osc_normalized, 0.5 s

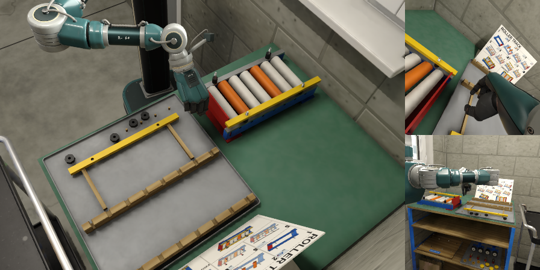R 566 -75 137, 2 0 -100, 99 14 2, 15, tips 15 26 125, 15 68 126, 6 44 74, -10 40 66, -22 39 59. Base. Camera 1122 -354 1013, -45 25 -86, 40 91 5

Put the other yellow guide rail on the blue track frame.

[-0.108, -0.734, -0.003, 0.008, 0.009, 0.036, 0.69, 0.000, 0.000, 0.000, 0.000, 0.000, 0.000, 0.000, 0.000, 0.000, 0.000, 0.000, 0.000, 0.000, 0.000, 0.000, 0.000, 0.000, 0.000]
